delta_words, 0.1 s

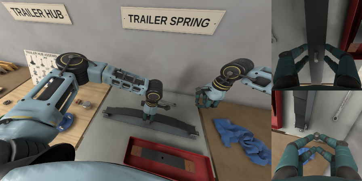R 358 418 266, 0 100 0, -5 0 100, 12, tips 18 -14 130, 19 14 130, -19 5 127, -19 -7 128. L 75 497 238, 0 100 0, -24 0 -97, 39, tips 19 27 131, 19 -28 131, -19 -28 131, -19 27 130. Base. Camera 609, 0 76 65, 100 0 0

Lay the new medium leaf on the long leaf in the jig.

R right 1 away 1 tipaway 0 close 12t500510496i501484493m500492496r500508496 L up 4 tipaway 0 close 15t500479494i500530489m500530489r500471489
